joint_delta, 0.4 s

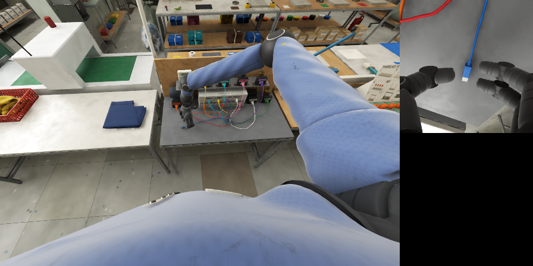R joints 85 13 -119 88 -53 -1 -40, 727 63 42, -3 12 -99, -90 -44 -2, 33, tips 0 -29 159, 15 27 160, -15 27 160. Torso joints 878. Base. Camera 127 -8 878, 52 -3 -85, -6 -100 0

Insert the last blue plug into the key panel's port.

R488494496489507495491488t500507500i500496500m500495500 B500500500
